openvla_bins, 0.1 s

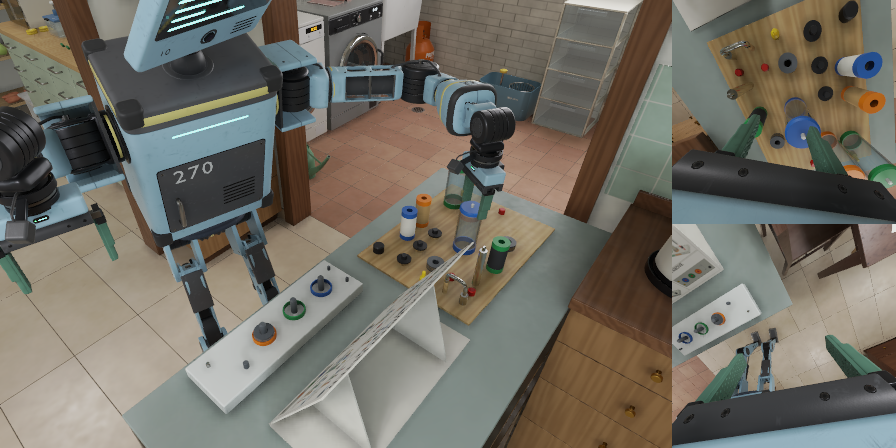R -400 65 676, 2 78 63, -83 37 -43, 110. L 331 -45 1077, 2 78 63, -24 -61 76, 66. Base. Camera 1650, -2 -78 -63

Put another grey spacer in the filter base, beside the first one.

128 128 128 128 128 128 255 145 125 132 128 128 128 152 128 128 128
